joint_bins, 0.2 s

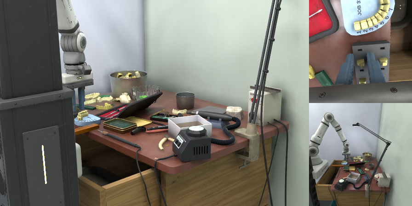R joints 55 25 130 0 25 -60, 287 -324 35, 0 0 -100, -8 100 0, 21. Torso joints 421. Base. Camera -1098 339 469, 78 -56 -27, -58 -81 -2

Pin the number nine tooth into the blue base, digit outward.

128 128 128 128 128 128 0 128 128 128 128
